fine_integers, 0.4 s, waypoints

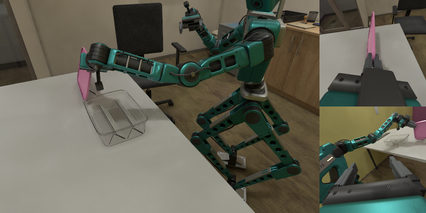R 363 -55 220, -18 97 -15, 97 16 -18, 94. L 666 419 159, 63 -58 -53, -77 -58 -28, 8. Camera 162 1083 498, 26 -79 -55, -95 -31 -1
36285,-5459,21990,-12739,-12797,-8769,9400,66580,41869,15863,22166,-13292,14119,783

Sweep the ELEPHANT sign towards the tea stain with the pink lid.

36270,-5431,21970,-12740,-12798,-8771,9400,62234,38150,15871,22608,-12865,14334,0
